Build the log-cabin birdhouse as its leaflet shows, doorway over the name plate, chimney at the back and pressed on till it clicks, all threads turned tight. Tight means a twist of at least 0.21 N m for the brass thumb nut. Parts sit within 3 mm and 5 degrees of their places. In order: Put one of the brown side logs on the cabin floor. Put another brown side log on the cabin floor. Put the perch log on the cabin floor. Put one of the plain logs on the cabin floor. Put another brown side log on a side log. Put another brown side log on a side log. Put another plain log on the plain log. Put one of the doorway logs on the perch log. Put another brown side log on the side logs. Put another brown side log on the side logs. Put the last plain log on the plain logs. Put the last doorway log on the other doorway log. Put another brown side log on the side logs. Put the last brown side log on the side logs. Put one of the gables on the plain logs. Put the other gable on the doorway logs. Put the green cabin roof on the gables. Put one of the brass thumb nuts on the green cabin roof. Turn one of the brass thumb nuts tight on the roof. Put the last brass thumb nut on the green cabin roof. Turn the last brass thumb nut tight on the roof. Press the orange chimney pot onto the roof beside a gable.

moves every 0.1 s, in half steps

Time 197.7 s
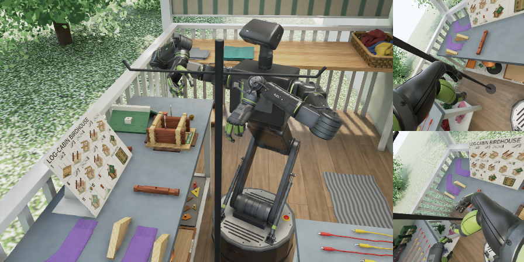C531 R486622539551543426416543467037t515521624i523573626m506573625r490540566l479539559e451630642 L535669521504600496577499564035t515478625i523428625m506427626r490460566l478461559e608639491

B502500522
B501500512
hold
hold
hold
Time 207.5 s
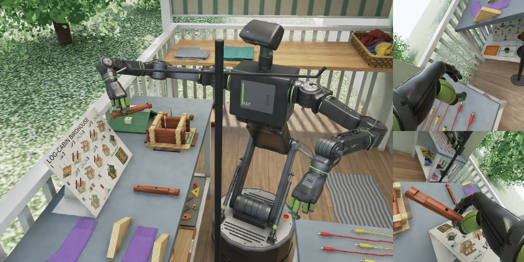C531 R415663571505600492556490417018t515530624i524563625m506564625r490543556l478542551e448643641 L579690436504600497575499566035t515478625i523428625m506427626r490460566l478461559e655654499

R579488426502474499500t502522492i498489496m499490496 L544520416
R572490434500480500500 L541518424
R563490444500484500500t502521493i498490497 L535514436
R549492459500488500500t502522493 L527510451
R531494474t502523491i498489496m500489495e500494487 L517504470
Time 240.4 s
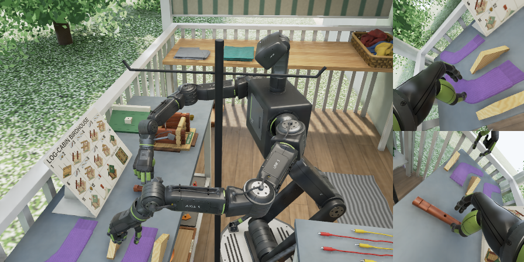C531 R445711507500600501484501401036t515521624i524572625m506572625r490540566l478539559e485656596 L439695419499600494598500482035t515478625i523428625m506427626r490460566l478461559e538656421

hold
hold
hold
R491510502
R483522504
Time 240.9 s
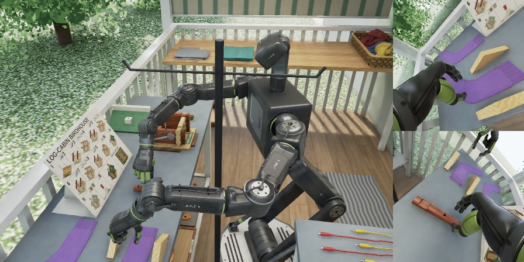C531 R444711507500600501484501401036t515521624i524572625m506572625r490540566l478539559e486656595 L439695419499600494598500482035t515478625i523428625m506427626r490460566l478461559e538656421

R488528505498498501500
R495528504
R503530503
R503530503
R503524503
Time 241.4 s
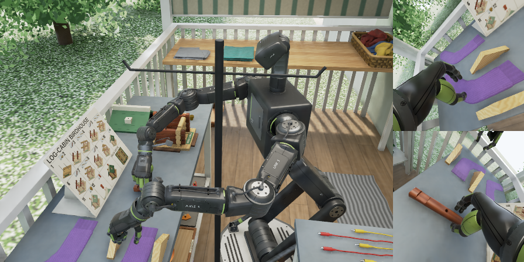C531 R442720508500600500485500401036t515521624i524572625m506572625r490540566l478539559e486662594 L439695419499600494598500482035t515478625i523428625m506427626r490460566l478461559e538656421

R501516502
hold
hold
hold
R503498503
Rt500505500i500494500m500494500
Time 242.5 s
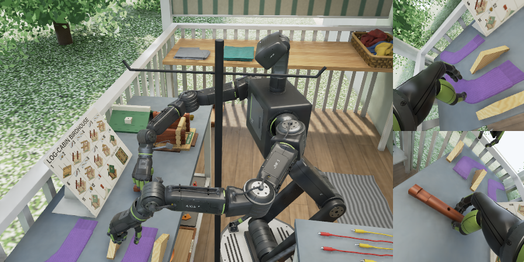C531 R442723508500600500485500401022t515528624i524565626m506565625r490540566l479539559e487664593 L439695419499600494598500482035t515478625i523428625m506427626r490460566l478461559e538656421

Rt502525491i498490496m500491495r500500497l500500498
Rt505538481i497483493m499484491
Rt505537481i498482493m499483491l501500497
Rt505537481i498479492m499481491r500500497l501501498
R504494502t505536482l501501498
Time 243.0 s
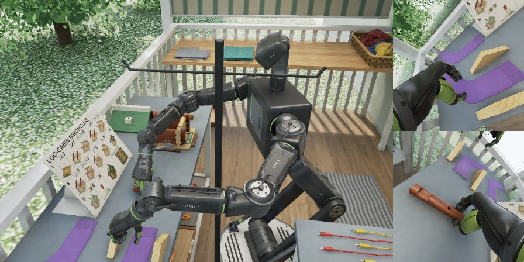C531 R442723508500600500485500401017t515532623i524565625m507565624r490540561l479540555e487664593 L439695419499600494598500482035t515478625i523428625m506427626r490460566l478461559e538656421

R504482502r500500497l500500498
R501466502r500500497l500500498e497474500
R500444503
R501426507t505535482i497480493m498482492r500501497l500501498
R503416526
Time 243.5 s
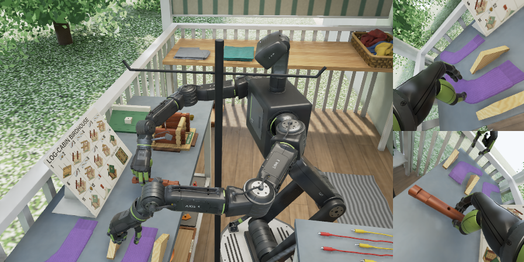C531 R442710509499600500485500401017t515532623i524565625m506565624r490541558l478541553e486656595 L439695419499600494598500482035t515478625i523428625m506427626r490460566l478461559e538656421

R506412550t505534483i497481493l500501498
R508424574
R508440590t504533484m500483493r500501499l500501499e507470577
R508454600i498481493e517476585
R508464606500500497500t504533485m500484493r500502499e522486586
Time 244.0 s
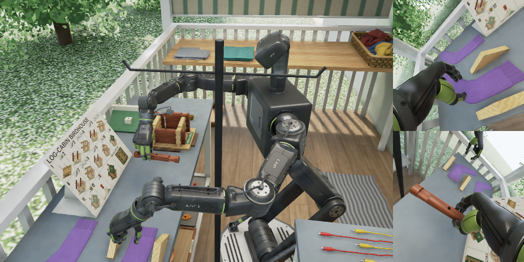C531 R443693531499600500485500401017t516532623i523565625m506565624r490542556l478542551e487647616 L439695419499600494598500482035t515478625i523428625m506427626r490460566l478461559e538656421

R509470607t504532485e527494582
R508470606e532494578
R508472606t504531486i498482494e534494571
R508470606e534496565
R508470606e540494563
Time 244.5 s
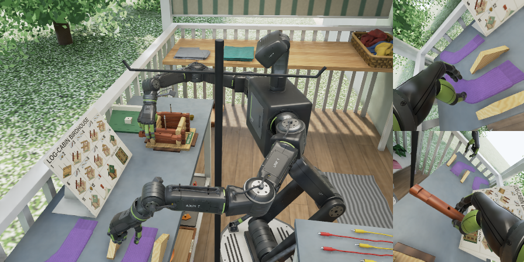C531 R445685560500600500485500401017t516532623i524565625m506565624r490543556l478542551e496645637 L439694419499600494598500482035t515478625i523428625m506427626r490460566l478461559e538656421

R508472609t503530487r499500500
R508474606i497483494m500485494
R505466603500500500500
R507472599t503529487i498484494m499486494
R508476590e533490533
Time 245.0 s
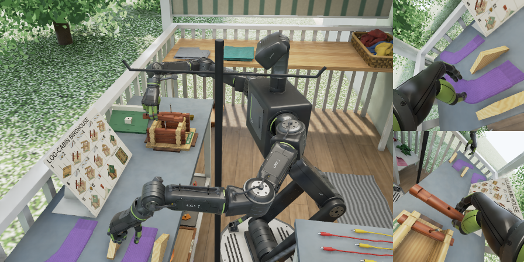C531 R446678588500600500485500401018t516532623i523565625m506565625r490543556l478542551e508645652 L439695419499600494598500482035t515478625i523428625m506427626r490460566l478461559e537656421

R505480571
R504484551
R503490526t503531486i498483494m500485493
R502496509
R503498500
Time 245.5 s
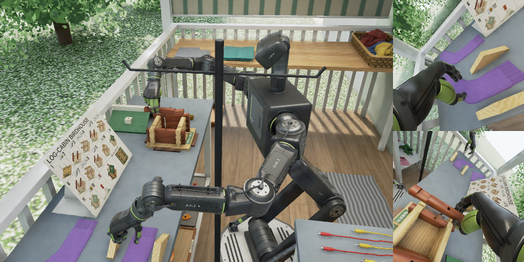C531 R446675598500600500485500401018t516532623i524565625m507565624r490543556l478542551e512643656 L439695419499600494598499482035t515478625i523428625m506427626r490460566l478461559e537656421

hold
hold
Rt503530487
R502498499
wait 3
R504502502504502499500
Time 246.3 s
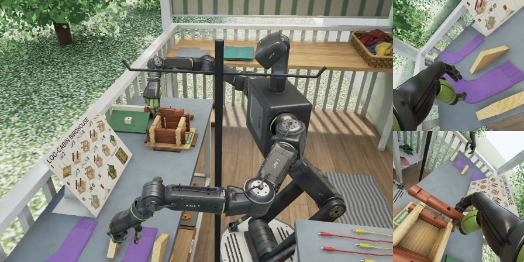C531 R446675597500600500485500401018t516532623i524565625m507565624r490543556l478542551e512643656 L439695419499600494598500482035t515478625i523428625m506427626r490460566l478461559e537656421

R503508503507504499500
R503514503504502499500t504529487i497484494
R501520502
R501522502
R501518502t504530486
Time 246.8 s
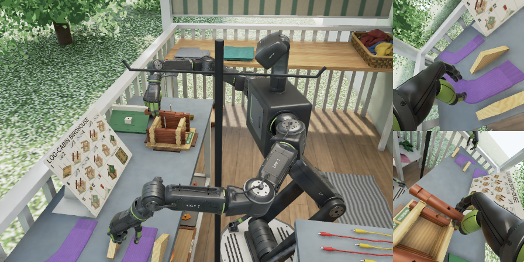C531 R446680598501600503484504401018t516532623i523565625m507564624r490543556l478542551e512645656 L439695419499600494598500482035t515478625i523428625m506427626r490460566l478461559e537656421

R503510500
Rt504531486i498483494m498485493
hold
hold
R501512502500496500500
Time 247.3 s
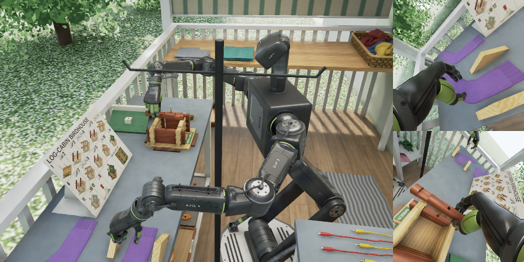C531 R446682598501600503484504401017t516532623i523565625m505564624r490543556l478542551e512645656 L439695419499600494598500482035t515478625i523428625m506427626r490460566l478461559e537656421

R500528500502492499500t503532486i498482494
R500542500
R501548502
R503546503
R503538503
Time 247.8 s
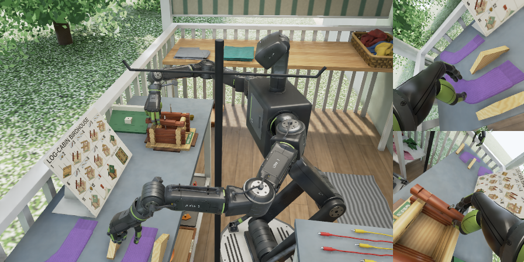C531 R446693598502600504487504401017t516532623i524565625m505564624r490543556l478542551e512649656 L439695419499600494598499482035t515478625i523428625m506427626r490460566l478461559e537656421

R503528500t503530487i498483494e500502500
R503520500e499502498
R501512502e499504498
R501508502500500497500
R501504502
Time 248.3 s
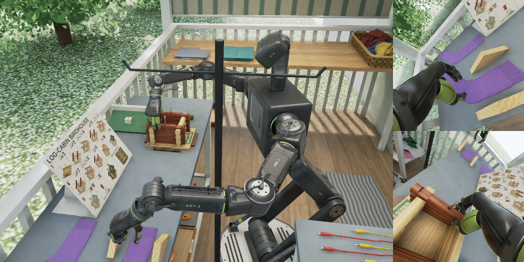C531 R446698598502600504487504401017t516532623i524565625m505564624r490543556l478542551e511650656 L439695419499600494598500482035t515478625i523428625m506427626r490460566l478461559e538656421

hold
hold
Rt501515495i499491497m500493497
Rt501500500i500499500m500499500
Rt500498500i500502500m500502500
Rt500496500i500504500m500504500
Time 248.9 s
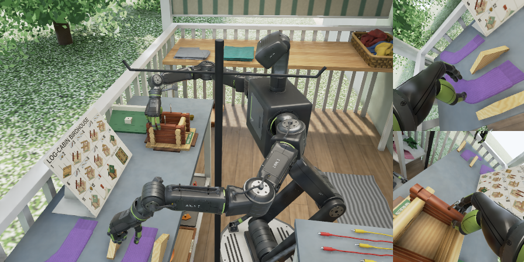C531 R446698598503600504487504401021t516529624i524566625m505565624r490543556l478542551e511650656 L439695419499600494598500482035t515478625i523428625m506427626r490460566l478461559e537656421

Rt499492500i500507500m500508500r500499502l500499501
Rt499492500i500507500m500508500r501497503l501498505
Rt499495501i500503500m501503501r500498506l500499503
Rr500499504l501499505
R503490500l501499504 L503490500
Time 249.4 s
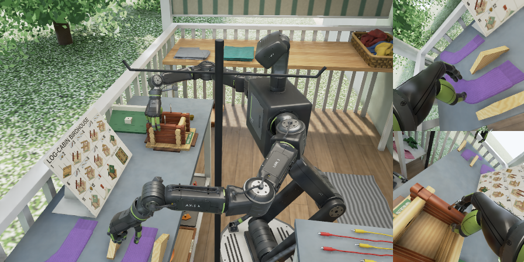C531 R446699598503600504487505401036t515521624i524573625m506573625r490540561l478540555e511651656 L439695419499600494598500482035t515478625i523428625m506427626r490460566l478461559e537656421

R501476502r500500502 L504478502501504502500
R499460496498502501500r500500502l500499502 L509462505500508503500
R498444486498508501500r500500502l500500502 L521446509501512504500
R493442467496516501500r500500502 L537434519504518505500
R485452448494526502500r500500502 L557432528505524506500
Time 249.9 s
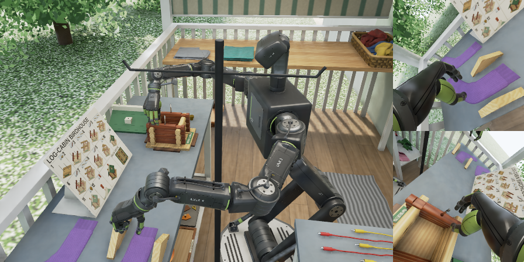C531 R445688595502600502481503402036t515521625i524573625m506572625r490540564l478539559e511647655 L443683422496600496596503473035t515478625i523428625m506427626r490460566l478461559e541653419

R478466437494534502500r500500502 L572442536506530508500
R481474437493536504500e484482484 L582454541506532508500
R482480442493536504500 L584464544508534509500
R483482446494536505500 L584470544509536508500
R486486449494536505500 L584472544511534507500
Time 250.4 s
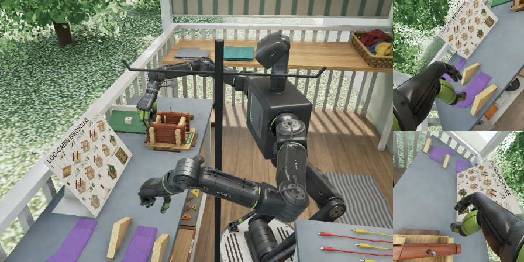C531 R439681578499600496450496414036t515521625i524573625m506572625r490540566l479539560e507643651 L464671433487599504583513446035t515478625i523428625m506427626r490460566l478461559e559652411

R484486450492536506500 L584472544509534505500
R486488449492536506500 L587472547509534505500
R487486451495536507500 L588474549511534504500
R487486451495538507500 L590480548511530504500
R484486450495538507500 L584488544510524502500
